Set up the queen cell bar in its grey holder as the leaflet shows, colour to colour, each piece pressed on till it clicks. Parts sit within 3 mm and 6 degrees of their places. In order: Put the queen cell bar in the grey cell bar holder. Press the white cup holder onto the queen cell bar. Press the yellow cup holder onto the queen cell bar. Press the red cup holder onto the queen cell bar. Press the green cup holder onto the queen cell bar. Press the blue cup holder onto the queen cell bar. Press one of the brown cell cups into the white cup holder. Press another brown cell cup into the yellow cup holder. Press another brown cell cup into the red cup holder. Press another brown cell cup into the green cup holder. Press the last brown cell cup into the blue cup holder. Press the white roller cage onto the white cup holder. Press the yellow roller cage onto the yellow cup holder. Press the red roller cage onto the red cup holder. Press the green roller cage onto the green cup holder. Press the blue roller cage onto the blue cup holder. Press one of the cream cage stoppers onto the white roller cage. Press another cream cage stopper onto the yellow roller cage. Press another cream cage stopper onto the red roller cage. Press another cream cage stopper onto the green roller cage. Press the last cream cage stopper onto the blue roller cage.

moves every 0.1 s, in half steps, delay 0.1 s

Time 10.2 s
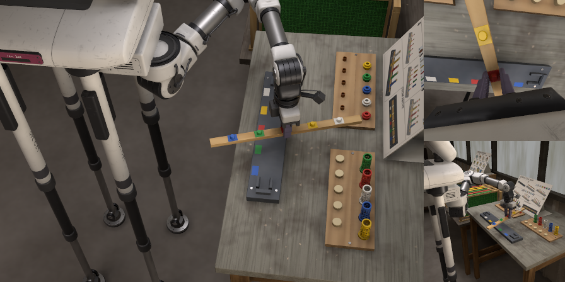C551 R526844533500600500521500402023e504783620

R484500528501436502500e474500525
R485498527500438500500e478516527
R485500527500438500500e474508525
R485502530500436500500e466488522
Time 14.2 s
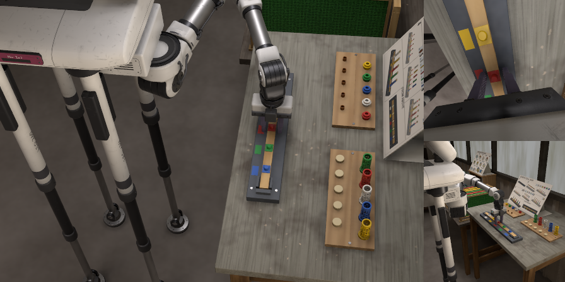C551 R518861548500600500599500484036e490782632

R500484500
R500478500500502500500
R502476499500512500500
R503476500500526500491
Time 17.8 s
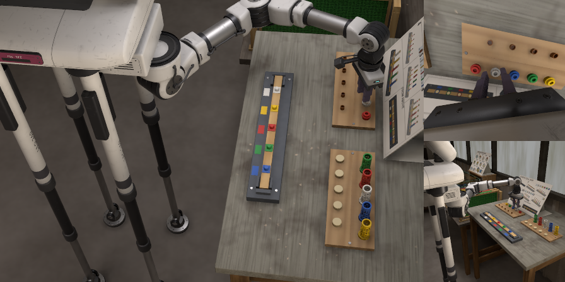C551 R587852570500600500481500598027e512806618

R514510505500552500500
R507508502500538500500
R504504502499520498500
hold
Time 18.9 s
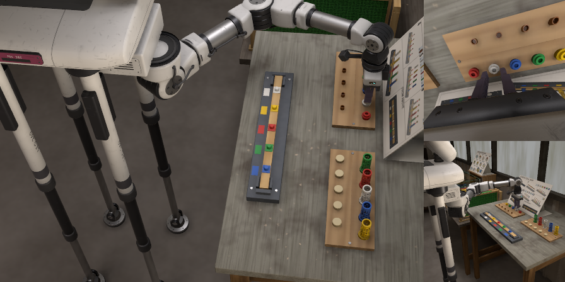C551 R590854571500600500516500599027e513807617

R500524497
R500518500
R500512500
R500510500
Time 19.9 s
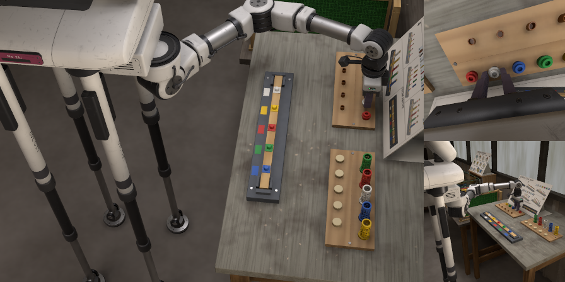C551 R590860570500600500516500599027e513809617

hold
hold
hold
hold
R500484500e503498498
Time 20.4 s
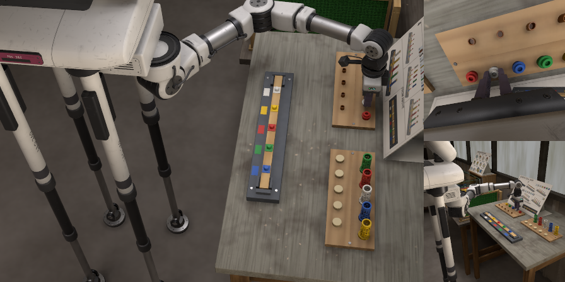C551 R590860570500600500516500599018e513809617

R496466501e498492501
R477448506
R453440511
R426444515
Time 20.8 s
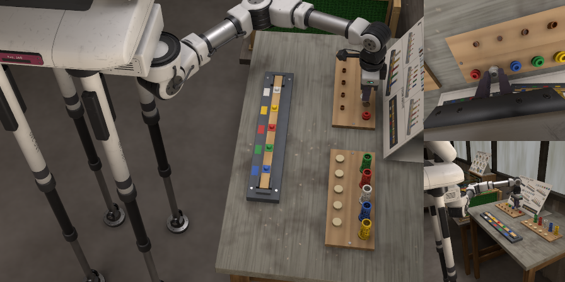C551 R587852571500600500516500599018e512807618

R406460520
R396478523e427468562
R392490521e420466560
R390496522
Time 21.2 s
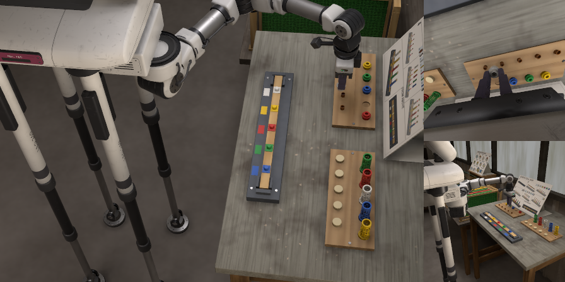C551 R568844576501600500516500599018e500802630

R390500522
R390502522
R390502522
R395504521
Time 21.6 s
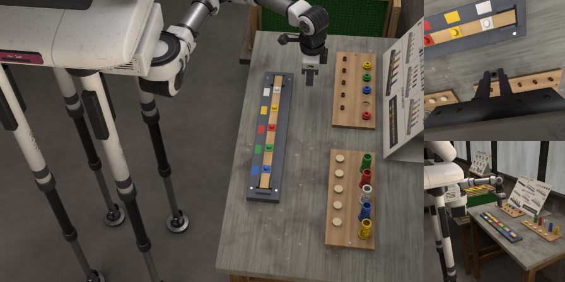C551 R542844581501600500516500599018e478800643

R405508518
R431512513
R458514508
R480510503
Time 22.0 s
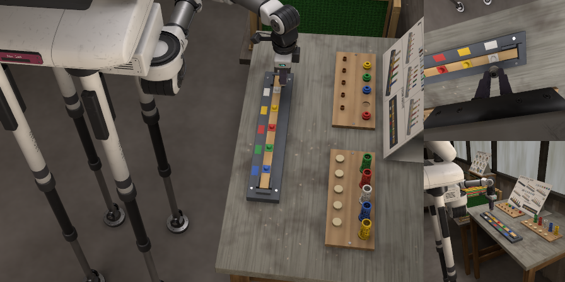C551 R528846584500600500516500599018e466802648

R491506502
hold
hold
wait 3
R497504502498500501500
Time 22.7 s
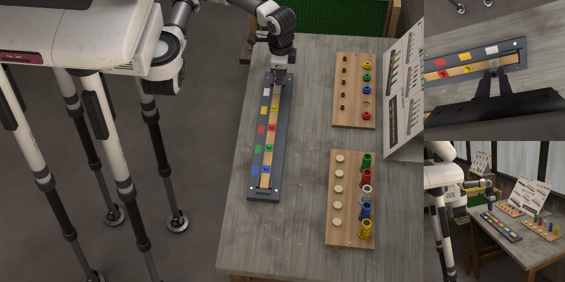C551 R526847585500600500516500599018e464803648

R492508503
R492512503497500500500
R494512502
R496514501
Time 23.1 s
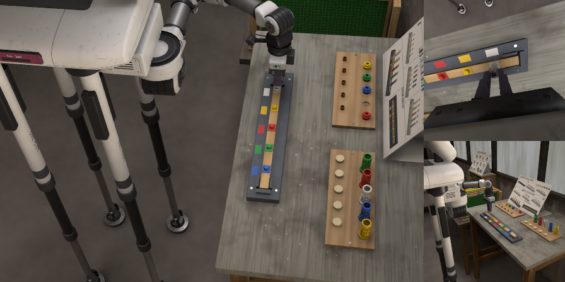C551 R525849585500600499516501599018e462805649

R498512501
R500512500
R500512500
R500512500
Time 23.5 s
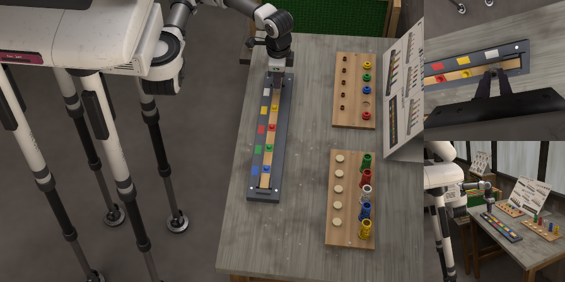C551 R524852585500600499516501599018e461806649

R500514500
R500516500
R500520500
R500522500
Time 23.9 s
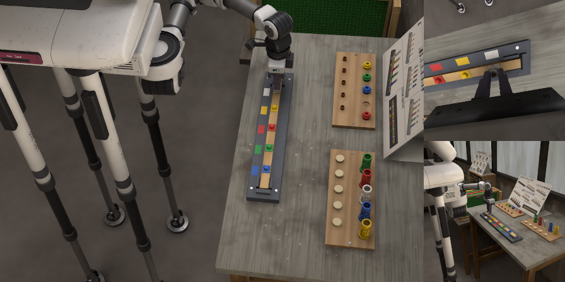C551 R524853585500600499516501599018e461807649

R500522500
hold
hold
R500510500500500503500
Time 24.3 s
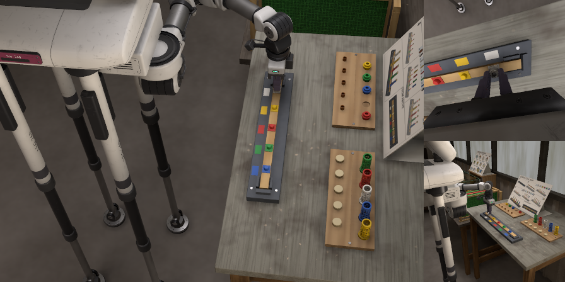C551 R524854585500600499516501599018e461808649

R500500500
R500496500
R500492500
hold
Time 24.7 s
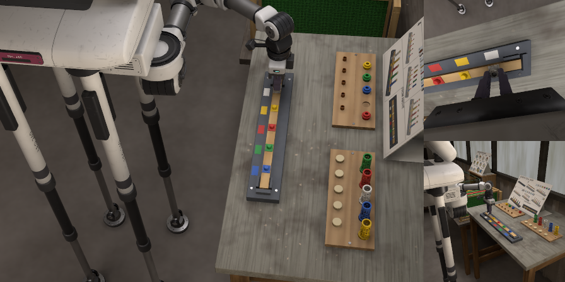C551 R524853585499600499516501599018e461807649

hold
hold
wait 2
R500504500
R500506500500500500510
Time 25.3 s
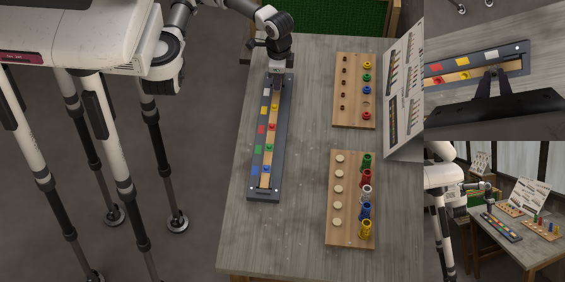C551 R524853585499600499516501599018e461807649

R500506500500500500509
hold
hold
hold
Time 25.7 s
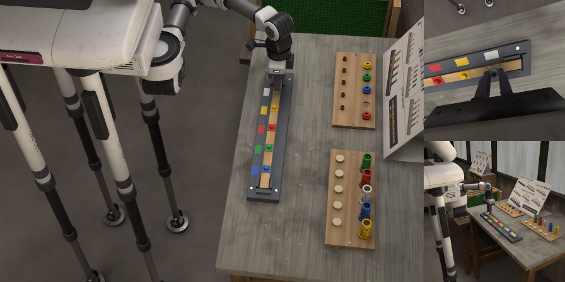C551 R524854585499600499516501599026e461807649

hold
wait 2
R503488500
R510476503
R531472511
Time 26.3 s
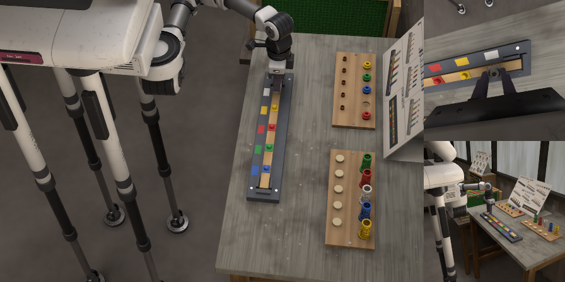C551 R525852585499600499516501599027e462806649

R559478520
R582486527500498500500
R594492533500496500500
R600496534502492499500
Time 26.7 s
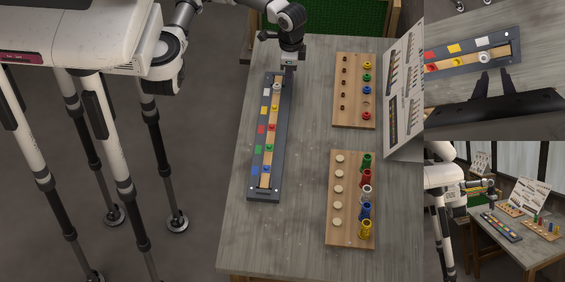C551 R536848589499600498515502599027e468804647

R601498535502490499500
R603500534502488499500
R602502537502488499500
R601502535503488498500
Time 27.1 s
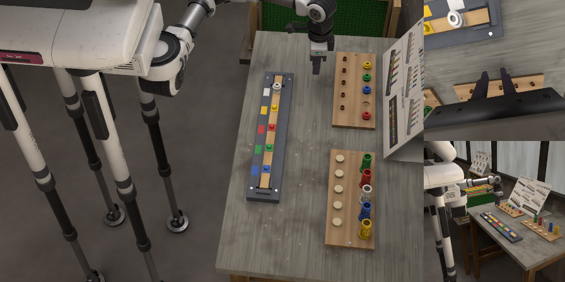C551 R557847596499600498509502600027e481803642

R601502535503486498500
R603506534502486499500
R603510534502488499500
R596518532503488498500
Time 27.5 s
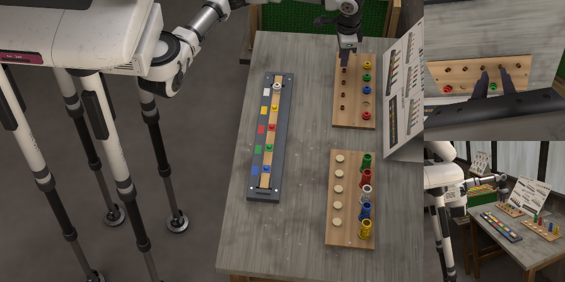C551 R581848604499600499498501600027e498802631

R583524529503488498500
R556528520
R530528512502494499500
R512518506
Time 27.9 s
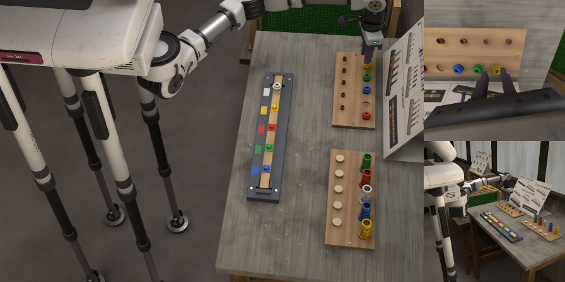C551 R595852608499600500492500600027e507803623

R507508502
hold
hold
hold
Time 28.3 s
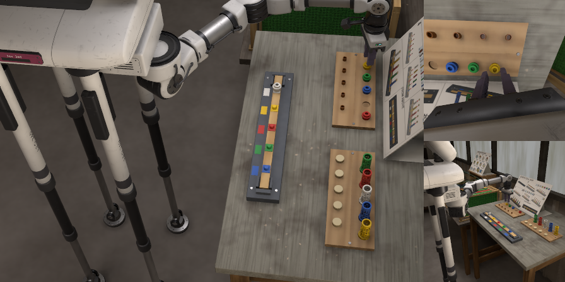C551 R597854609499600500490500600027e508805622

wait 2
R500510500
R501520502
R500524503
R498520501
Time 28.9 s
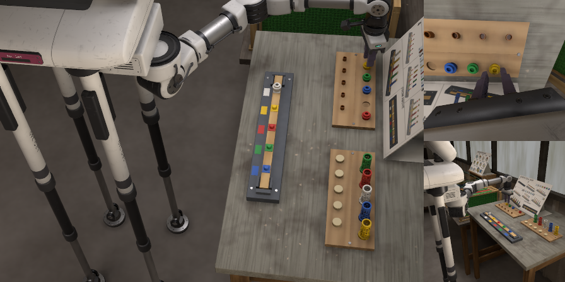C551 R597857609500600500490500600027e508806623

R500514500
R502508499
R500504500
hold
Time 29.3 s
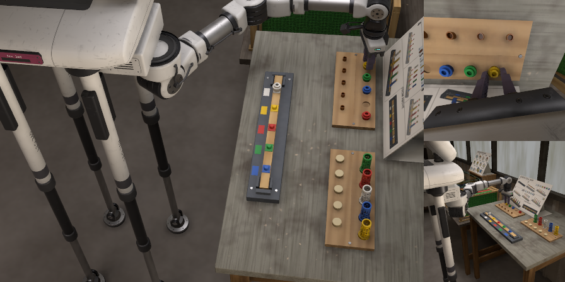C551 R597859609500600500490500600027e508807623

R500500500
R502500499500500500482
hold
hold
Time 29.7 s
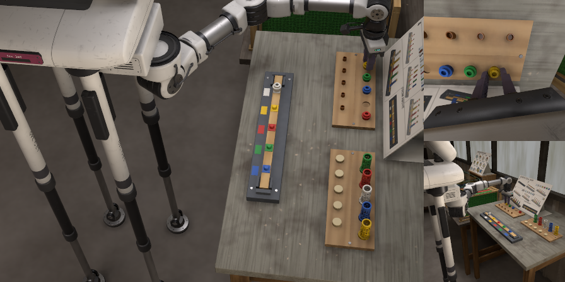C551 R597860609500600500490500600022e508807623

hold
hold
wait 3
R498484501
R496468498
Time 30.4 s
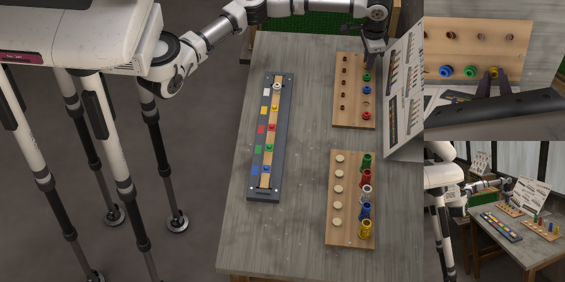C551 R597859609499600500490500600018e508807623

R481450489
R463442478
R440446466
R423460454
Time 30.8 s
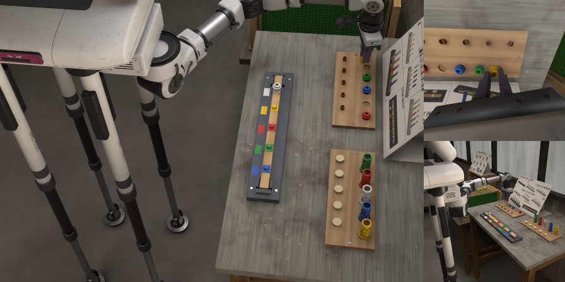C551 R591849606500600501490500600018e505803625

R412476447
R408486445498500501500
R408496445
R407498443
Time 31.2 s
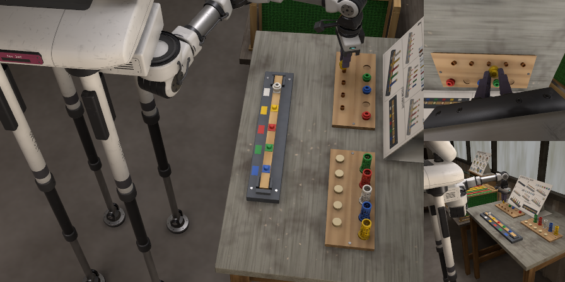C551 R573844595501600501490499600018e494799634

R407500443498500501500e457506526
R407500443e462506522
R408500445e466506519
R408500445
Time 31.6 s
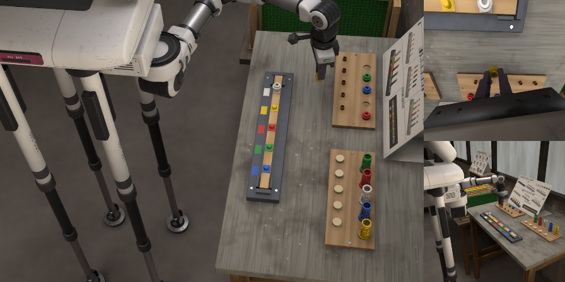C551 R554844584501600501490499600018e485800640

R407502443
R408504445
R412506447
R422508452
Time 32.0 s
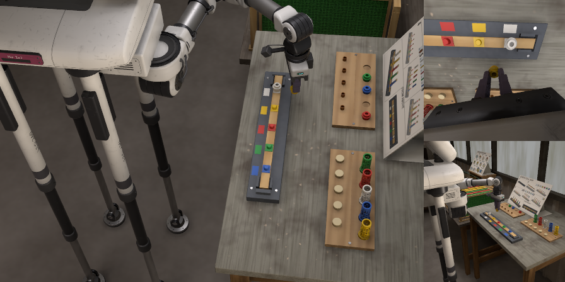C551 R534845573501600501490499600018e479799642

R444510465
R466512479
R483510488
R493506495
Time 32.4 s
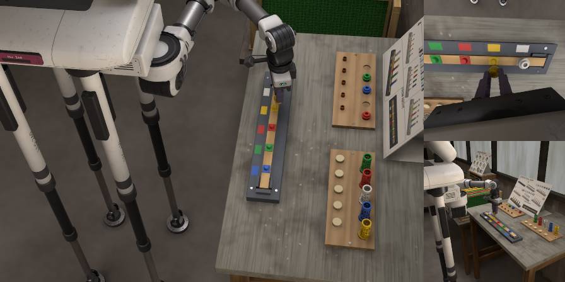C551 R524847566500600501490499600018e478800643

hold
hold
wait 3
R494504502498500501500
R490508503497500502500
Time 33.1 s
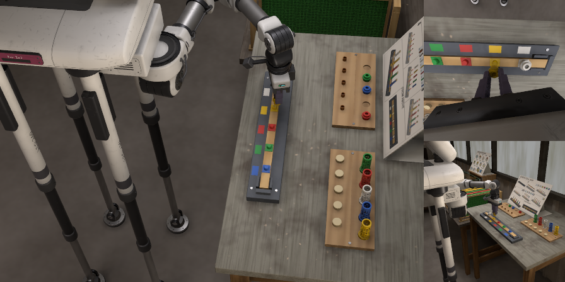C551 R523847566500600500490500600018e478800643

R490510503
R492510503
R496512501
R498514501
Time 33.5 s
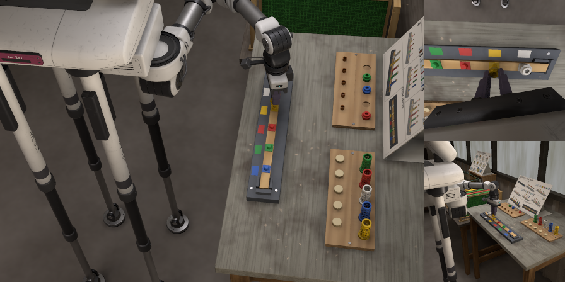C551 R521849567499600499490501600018e476802644

R500514500
R500512500
R500510500
R500512500
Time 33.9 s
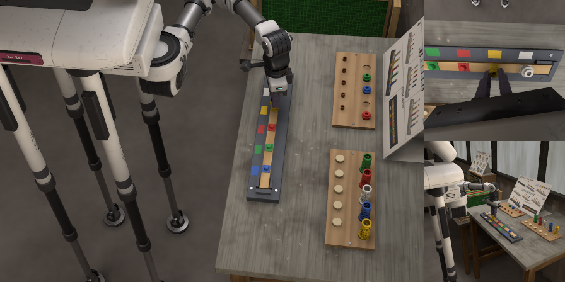C551 R521852567499600499490501600018e475803644

R500516500
R500518500
R500520500
R500522500
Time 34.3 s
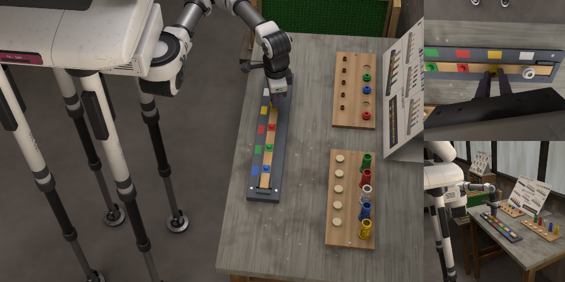C551 R521853567499600499490501600018e475804645

hold
hold
R500508500
R500500500
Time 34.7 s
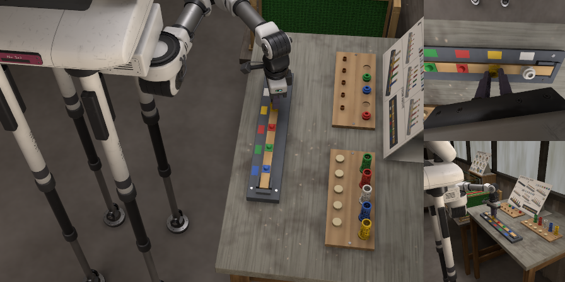C551 R521854567499600499490501600018e475804645

R500494500
R500492500
hold
hold
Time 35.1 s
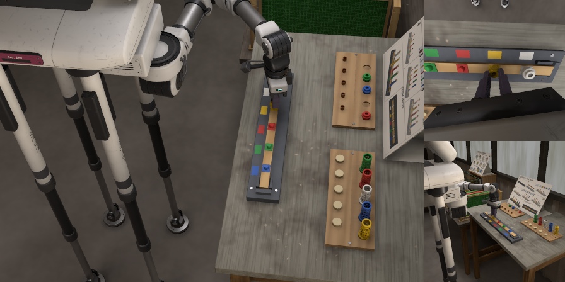C551 R521853567499600499490501600018e476803644

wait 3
R500502500
R500506500500500500510
hold
hold
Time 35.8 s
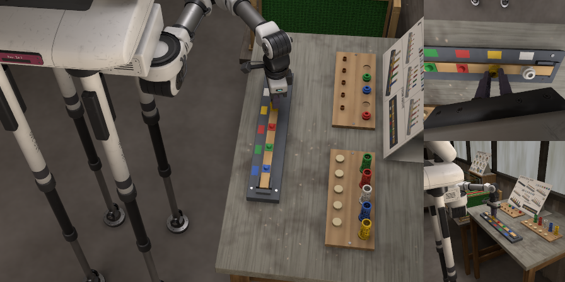C551 R521854567499600499490501600026e476804644

hold
hold
hold
R504488499
R512476499
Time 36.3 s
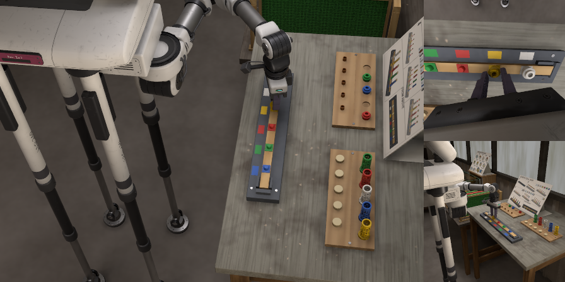C551 R521853567499600499490501600028e476804644

R536474494
R564478491
R590486488500502500500
R603492488500506500500
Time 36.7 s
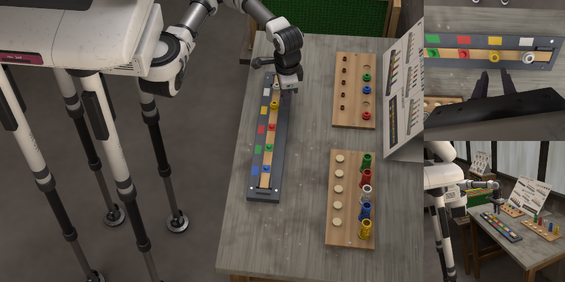C551 R531848565499600499490501600028e481801642

R609496486502510499500
R611498486500512497500
R611500486500514497500
R611504486500514497500
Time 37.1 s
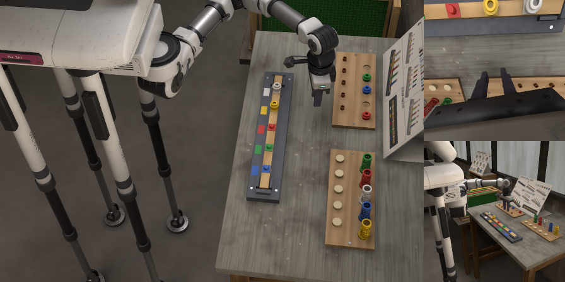C551 R554847562499600499498501600028e495800633

R611506486500516497500
R609510486502516499500
R604518487502516499500
R593524488500514497500
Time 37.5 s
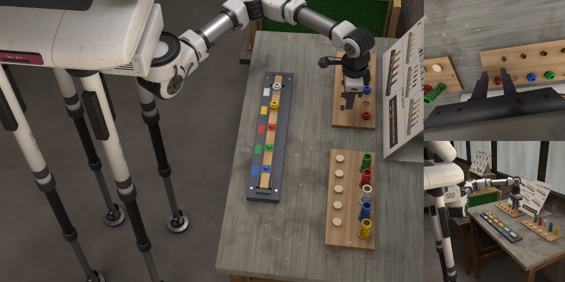C551 R577848559499600500509501600028e509801621

R563528493502510496500
R533528497502506496500
R514520499500504497500
R506510501
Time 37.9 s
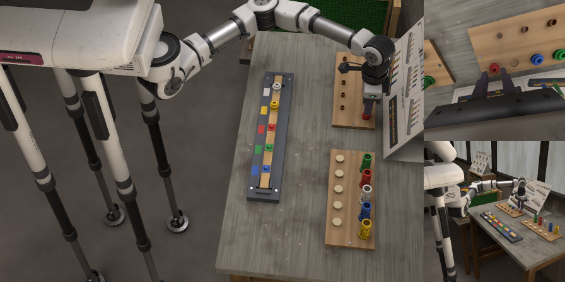C551 R588854558500600500515500599028e516803612

hold
hold
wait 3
R499510498
R499520498
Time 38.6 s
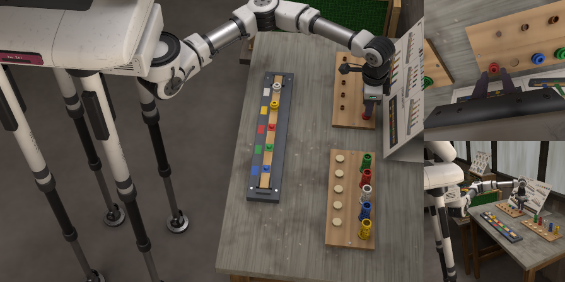C551 R588854558500600500516500599028e516804612

R499524498
R500518500
R500512500
R500508500
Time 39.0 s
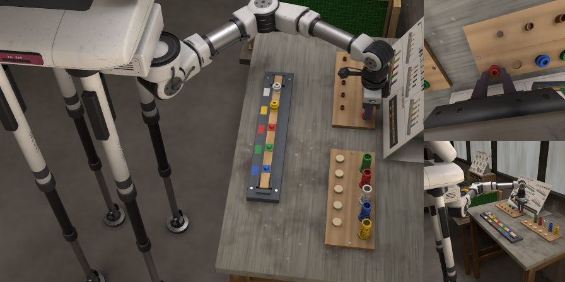C551 R588858557500600500516500599028e516806612

R500506500
hold
hold
R500500500500500500481
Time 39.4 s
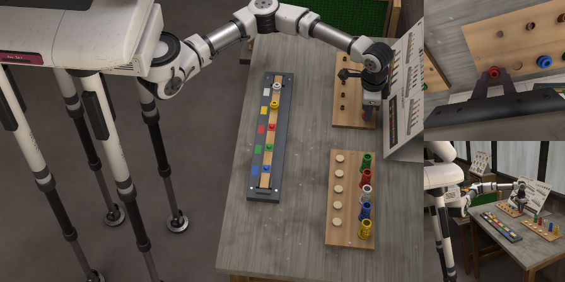C551 R588860558500600500516500599028e516806612

hold
hold
hold
hold
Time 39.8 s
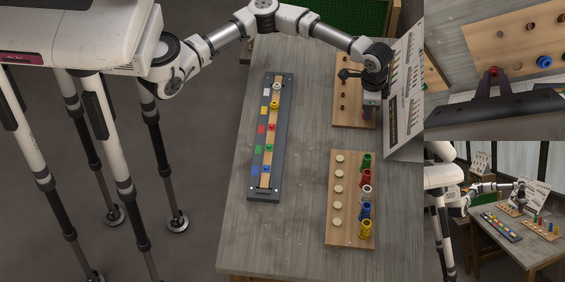C551 R588860558500600500516500599018e516806612

hold
R499482498
R494464499
R473444495
R449438494
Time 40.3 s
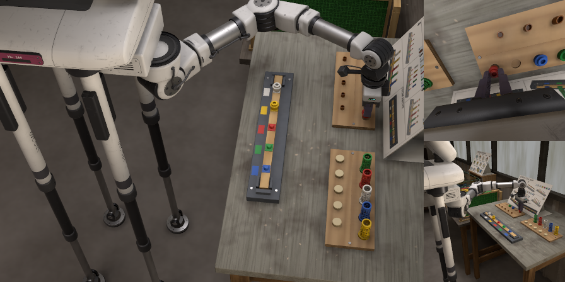C551 R587855557500600500516500599018e516805612

R422446488
R402464485
R391480484
R388490484
